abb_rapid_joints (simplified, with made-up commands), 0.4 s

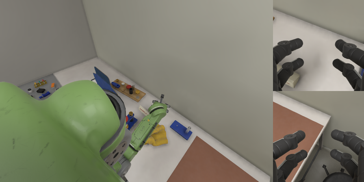R joints 51 -14 86 46 96 -134 72, 492 -422 1121, 58 40 -71, 56 -83 0, 40, tips 18 -28 146, 18 28 147, -18 28 147, -18 -28 147. L joints 9 -23 34 105 9 -83 132, 532 329 990, 65 34 -68, 47 -88 0, 50, tips 18 33 147, 18 -33 147, -18 -33 147, -18 33 147. Torso joints 790. Base. Head 51 45. Camera 83 62 1639, 44 55 -71, 78 -63 0
T_ROB_R: MoveAbsJ [50.6,-14.0,85.6,45.6,96.1,-133.8,72.4], v10, fine, tool0;
T_ROB_R: g_MoveTo 39.7;
T_ROB_R: Set_thumb [18.4,-28.0,146.4];
T_ROB_R: Set_index [18.4,27.8,146.5];
T_ROB_R: Set_middle [-18.4,27.8,146.5];
T_ROB_R: Set_ring [-18.4,-27.7,146.5];
T_ROB_L: MoveAbsJ [9.1,-23.5,34.1,104.6,9.3,-82.8,131.8], v10, fine, tool0;
T_ROB_L: g_MoveTo 50.2;
T_ROB_L: Set_thumb [18.4,33.5,146.6];
T_ROB_L: Set_index [18.4,-32.7,147.0];
T_ROB_L: Set_middle [-18.4,-33.2,146.6];
T_ROB_L: Set_ring [-18.4,33.2,146.6];
Set_torso [789.7];
Set_base [0.0,0.0,0.0];
Set_head [50.8,45.2];

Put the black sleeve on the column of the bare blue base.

T_ROB_R: g_MoveTo 40.0;
T_ROB_R: Set_thumb [18.4,-28.2,147.1];
T_ROB_R: Set_index [18.4,28.0,146.0];
T_ROB_R: Set_middle [-18.4,28.0,146.0];
T_ROB_R: Set_ring [-18.4,-28.1,145.9];
T_ROB_L: MoveAbsJ [22.9,-18.9,33.1,99.3,11.6,-77.6,124.8], v300, fine, tool0;
T_ROB_L: g_MoveTo 50.6;
T_ROB_L: Set_thumb [18.4,33.7,146.7];
T_ROB_L: Set_index [18.4,-33.1,147.0];
T_ROB_L: Set_ring [-18.4,33.5,146.7];
